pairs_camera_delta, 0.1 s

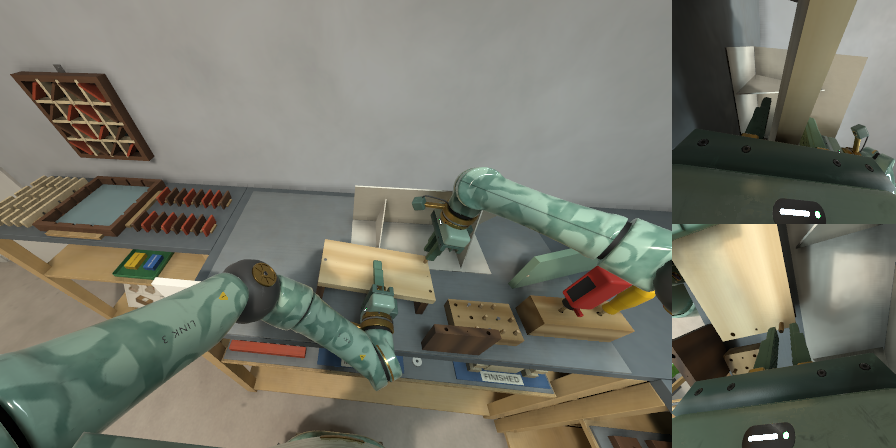R 241 71 613, -15 68 72, 9 -72 69, 17. L 98 118 608, 8 -71 70, 16 -68 -72, 36. Base. Head 5 46. Camera 627, 0 -70 -72

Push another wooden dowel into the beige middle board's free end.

R: position x=+1 y=-1 z=-1 rotation rx=-0.6 ry=+0.1 rz=-0.3 | L: position x=+0 y=+0 z=+0 | base forward=+0 left=+0 turn_left=+0.0
